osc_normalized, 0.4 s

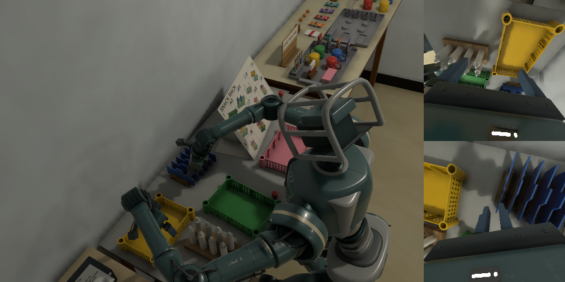R 579 8 96, 37 19 -91, 45 -90 -1, 20. L 478 316 197, -3 -26 -97, 100 -8 -1, 110. Base. Camera -150 789 1291, 43 -57 -70, -85 -52 -10

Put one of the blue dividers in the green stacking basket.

[0.233, -0.048, 0.009, 0.018, -0.079, -0.452, 0.64, 0.000, 0.000, 0.000, 0.000, 0.000, 0.000, -1.00, 0.000, 0.000, 0.000]
